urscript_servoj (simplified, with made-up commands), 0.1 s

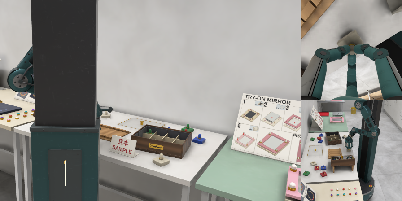R joints 72 -44 130 36 -67 114, 164 -64 54, 0 0 -100, -97 25 0, 8, tips 0 -12 152, 11 7 152, -10 6 152. Torso joints 823. Base. Camera -1128 -170 538, 97 -13 -23, -12 -99 6
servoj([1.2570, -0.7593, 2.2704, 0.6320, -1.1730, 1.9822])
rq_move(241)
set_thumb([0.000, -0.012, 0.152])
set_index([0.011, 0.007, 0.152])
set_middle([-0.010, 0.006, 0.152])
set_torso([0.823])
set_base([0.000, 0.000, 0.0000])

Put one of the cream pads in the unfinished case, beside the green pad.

servoj([1.3201, -0.7122, 2.3960, 0.6248, -1.3547, 2.0174])
rq_move(255)
set_thumb([0.000, 0.003, 0.144])
set_index([-0.008, -0.004, 0.139])
set_middle([0.009, -0.005, 0.139])
